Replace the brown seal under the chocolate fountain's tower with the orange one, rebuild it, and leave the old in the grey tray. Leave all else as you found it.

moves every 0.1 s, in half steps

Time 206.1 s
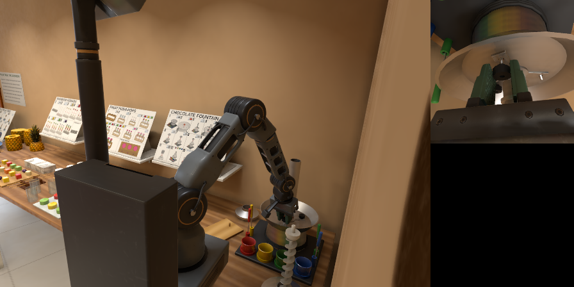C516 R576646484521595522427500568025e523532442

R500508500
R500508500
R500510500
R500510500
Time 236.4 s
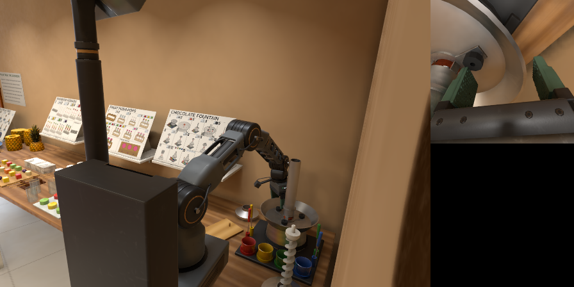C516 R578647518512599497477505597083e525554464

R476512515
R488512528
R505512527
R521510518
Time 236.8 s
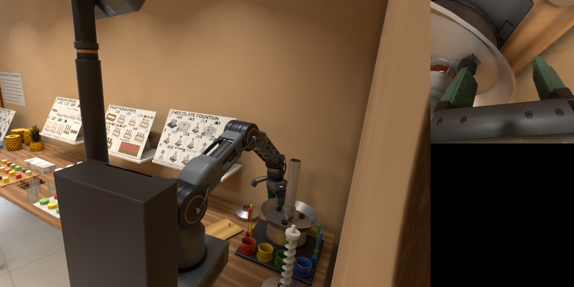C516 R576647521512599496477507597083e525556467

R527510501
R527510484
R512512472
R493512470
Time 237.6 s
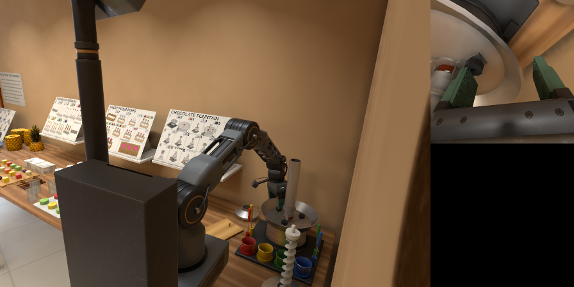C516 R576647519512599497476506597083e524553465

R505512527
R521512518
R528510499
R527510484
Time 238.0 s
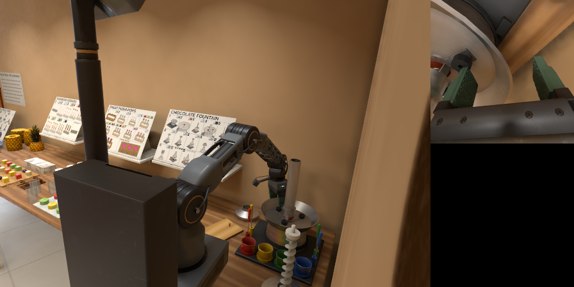C516 R578648522511599496477506597082e526558467

R512512472
R493512470
R475512481
R469512498
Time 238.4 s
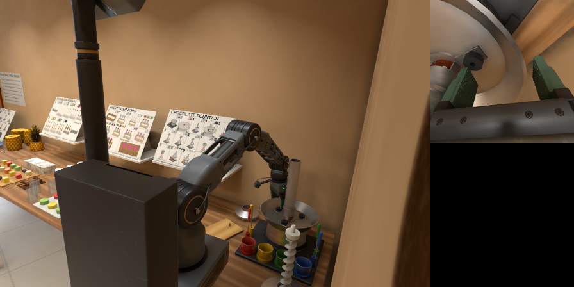C516 R578647518512599497477505597083e526554464

R475512517
R488512528
R508512526
R521510518
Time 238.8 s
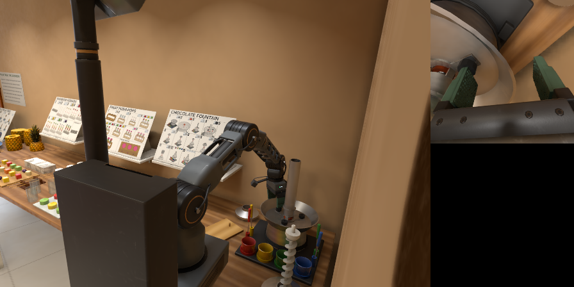C516 R576648521511599496477507597083e525556467

R527510501
R525510483
R512510472
R493510470
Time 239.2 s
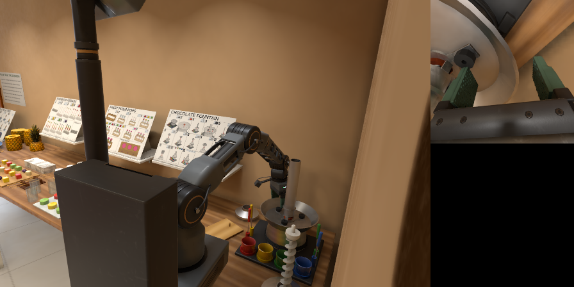C516 R580648520512599497477506597082e526556465

R477512481
R469512498
R476512515
R486510527
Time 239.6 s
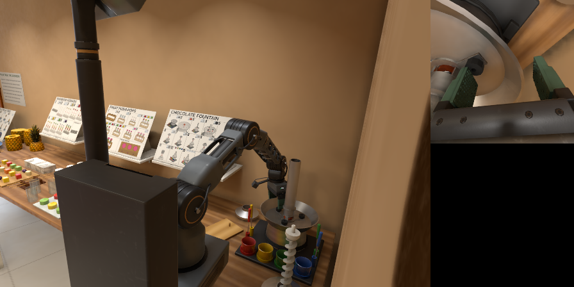C516 R576648519512599497476506597083e524553465

R505510527
R520508522
R525500507
R522492493
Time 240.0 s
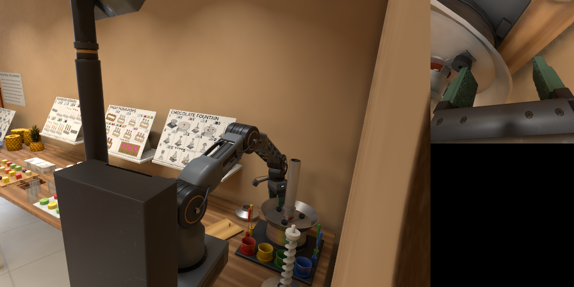C516 R578648522511599496477506597083e525557467

R515486488
R507484492
R503490499
hold
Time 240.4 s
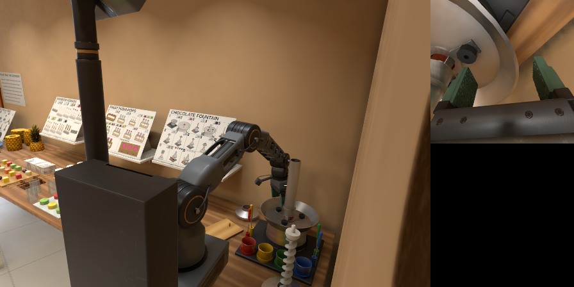C516 R580645521511599498477505597083e526555465

R500500500
hold
R498498499500502500460
R495486496499510502460
R489474490499520502460
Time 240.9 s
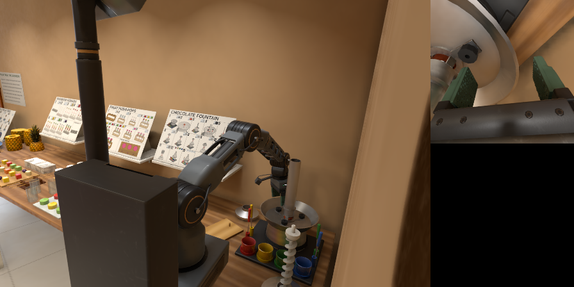C516 R579644520511599497480505598080e526555465

R480468478502534501460
R473470469501546496464
R474482466500548487500
R482496466500544481500
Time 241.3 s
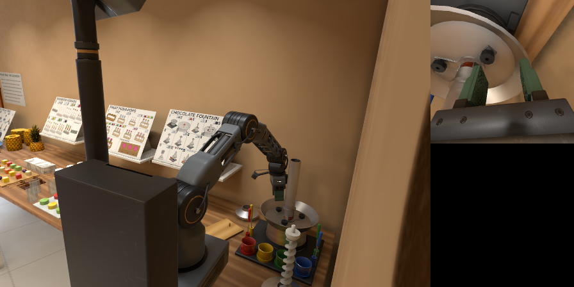C516 R575638514514599495510504599044e522546461

R494508468500538477500
R505516474498532474500
R508526484500520481500
R510530491501510490500
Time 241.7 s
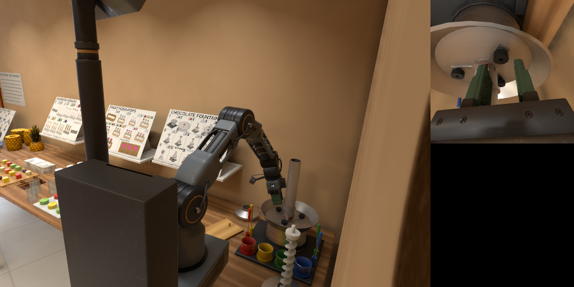C516 R575642509528596490532500595035e519543461

R508520494
R503508499
hold
hold
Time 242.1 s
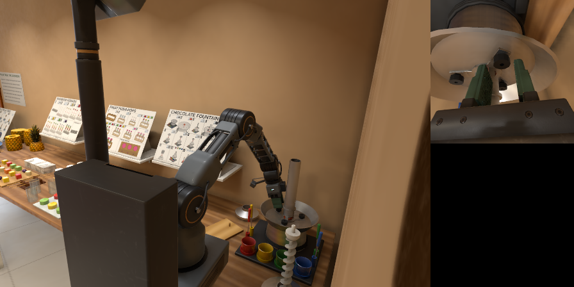C516 R575644508529595490534500594035e520544461

R503510499
R503522497
R503526499
R502522501
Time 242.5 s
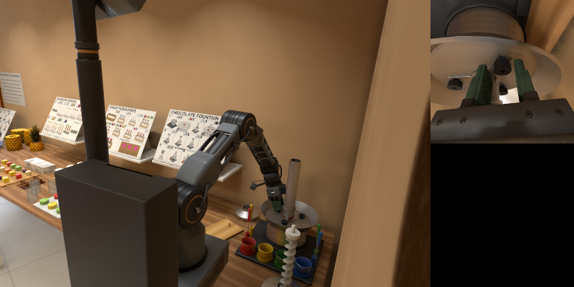C516 R576648508529595490534500594035e521546462

R502514501
hold
hold
R500498500500500500465
hold
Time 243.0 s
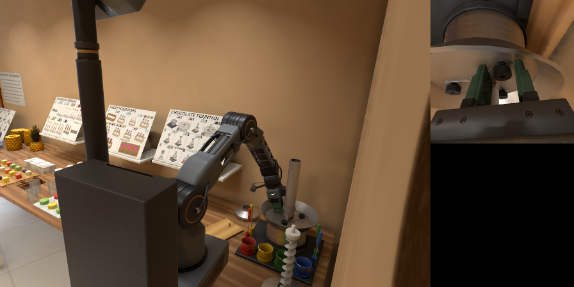C516 R576650508529595490534500594035e521547463

R500500500
hold
hold
hold
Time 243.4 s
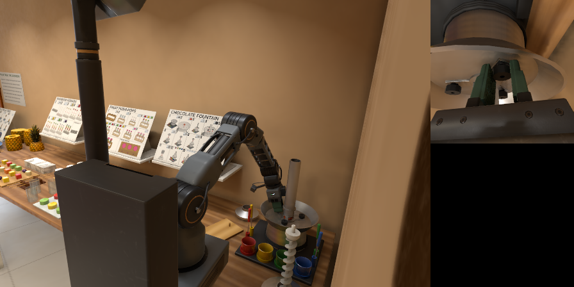C516 R576650508529595490534500594025e521547463

hold
hold
R500500500500508500500
R500500500500518500500
R500500500500522500500
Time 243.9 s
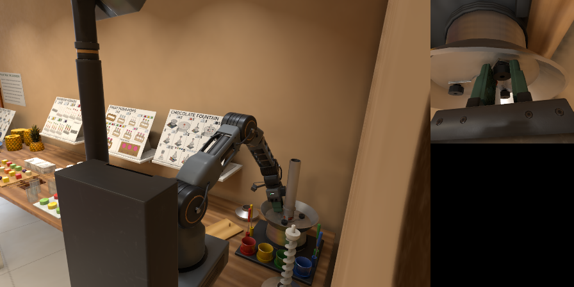C516 R576650508528595488541500591025e522548463

R500500500500524500500
R498500499500524500500
R498500499500522500500
R498500499499522502500
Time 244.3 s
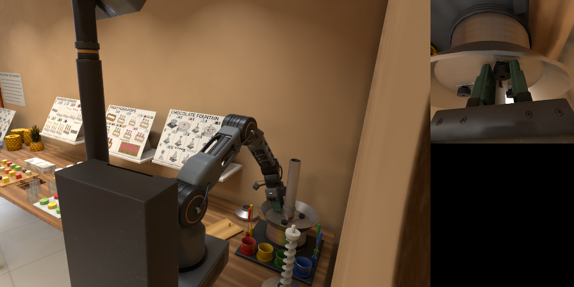C516 R576650508526595483555500584025e522549464

R498500499499522502500
R500500500500518500500
R501500498500514500500
R501500498500510500500
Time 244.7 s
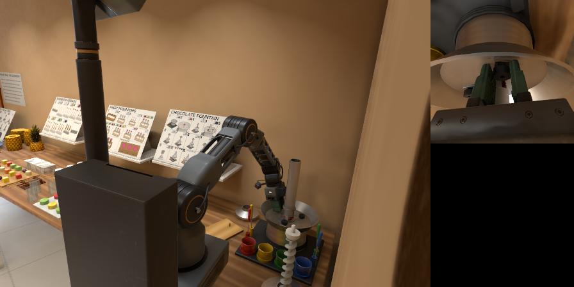C516 R576649508523595480564500577024e523551465

R501500498500508500500
R500500500500508500500
R500500500500510500500
R500500500500514500500
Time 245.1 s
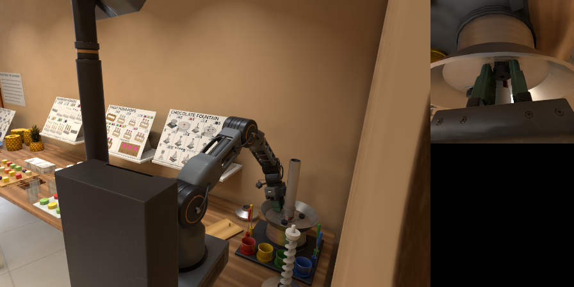C516 R576649508522595479569500573024e523552465

R500500500500520500500
R501500498500522500500
R501500498500522500500
R498500499500522500500
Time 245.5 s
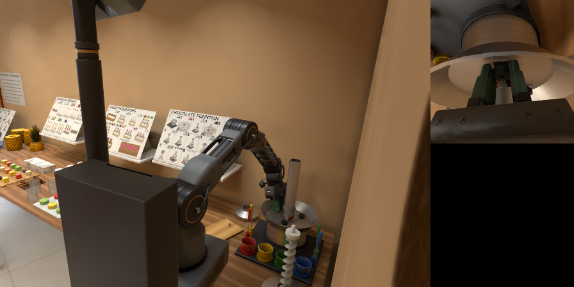C516 R576649508519595476578500562023e524553466

R498500499500522500500
R498500499500524500500
R498500499500522500500
R498500499500518500500
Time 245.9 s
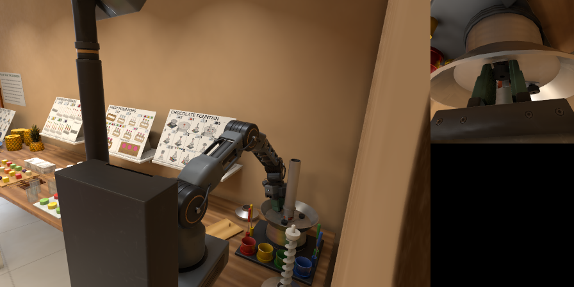C516 R576649508515595473587500549023e524555466

R498500499500512500500
R498500499500510500500
R498500499500510500500
R498500499500510500500
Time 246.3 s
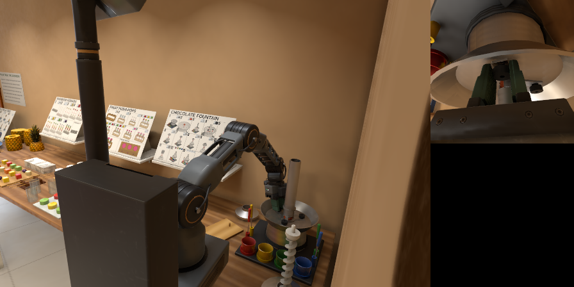C516 R576649508513595472590500544023e525556467

R498500499500510500500
R498500499500510500500
R498500499500510500500
R498500499500510500500
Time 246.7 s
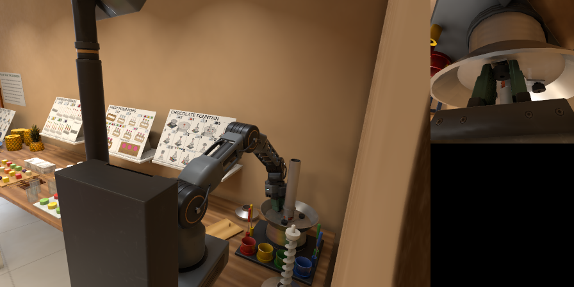C516 R576649508512595472592500539023e525557467

R498500499500510500500
R498500499500510500500
R500500500500498500500
hold
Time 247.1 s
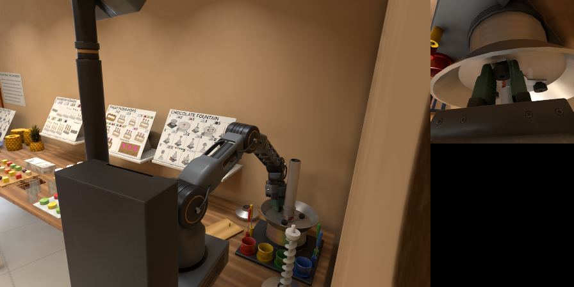C516 R576649508511595471593500537023e525557467

hold
hold
hold
R500500500500498500512
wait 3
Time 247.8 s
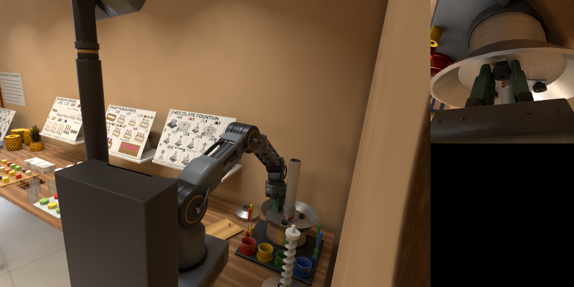C516 R576650508512595471593500538031e525557467

hold
hold
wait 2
R497478501
R495458502497494501497
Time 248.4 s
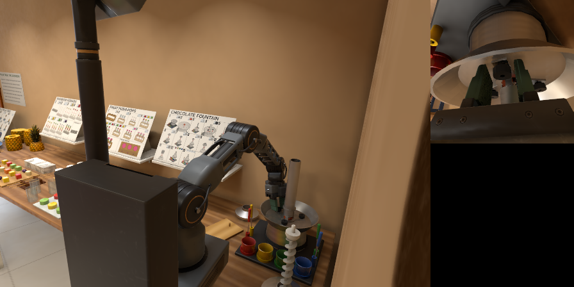C516 R576648508512595471593500538035e525556466

R486454493494478504500
R474464478489462507500
R464468464483452511500
R458468451480446516500
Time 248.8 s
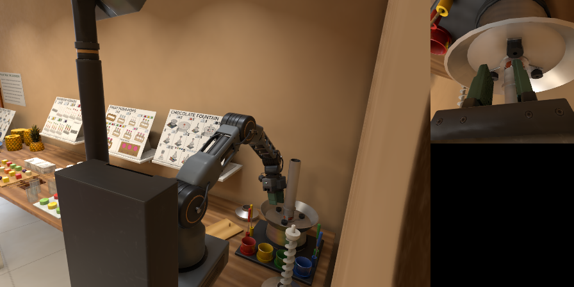C516 R571640504515594468580508559032e520547464

R459472441478444520500
R463472434479446523500
R471474431479448524500
R481474428478448526500
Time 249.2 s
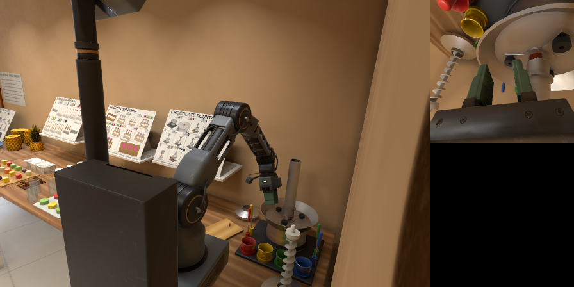C516 R563634491515590460548529583032e515537457

R488474426477448530500
R495474424478450533500
R496474427478452533500
R498472427478454533500
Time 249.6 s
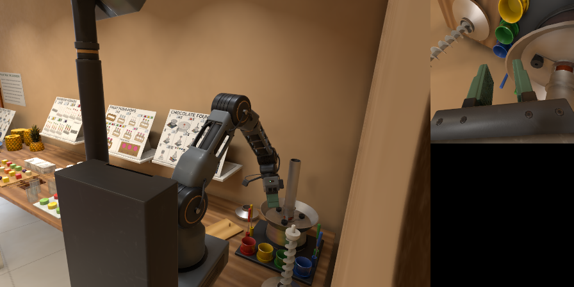C516 R561628475512586451506549587032e513530450

R500472428476454534500
R501472430475454536500
R500470432475454536500
R500470432475456536500
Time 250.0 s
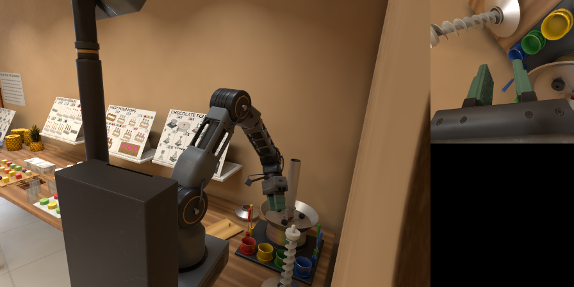C516 R561622460509579440464559572032e512526444

R500470432477456536500
R502468433476456538500
R501468435474456538500
R503468437474456538500
